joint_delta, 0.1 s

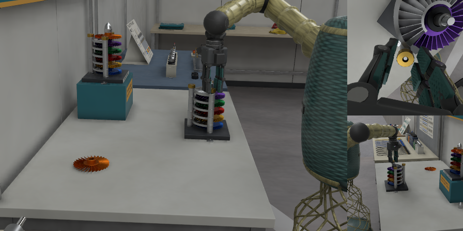R joints 127 55 66 135 -71 -81 -50, 505 -179 198, 0 -1 -100, -83 -56 0, 35. Torso joints 565. Base. Camera 365 1388 579, 17 -94 -30, -98 -19 3

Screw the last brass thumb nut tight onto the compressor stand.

R481506522500496489240500 B500500500
